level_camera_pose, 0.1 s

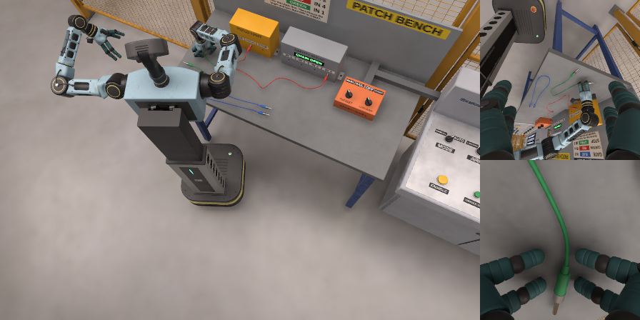R -414 1765 1294, -1 100 0, -94 -1 -33, 29, tips 19 -23 109, 19 23 109, -19 23 109, -19 -23 109. L -800 1456 1155, 52 85 -1, 2 0 100, 112, tips 19 66 131, 19 -66 131, -19 -66 131, -19 66 131. Base. Camera 2659, -11 94 33, 99 12 0
R397941574499600500406499467029t500500500i500500500m500500500r500500500 L300864539552585499502500600112t500500500i500500500m500500500r500500500 B500500500

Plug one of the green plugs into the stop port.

R396942574499600500406499467029m500500501r500500501
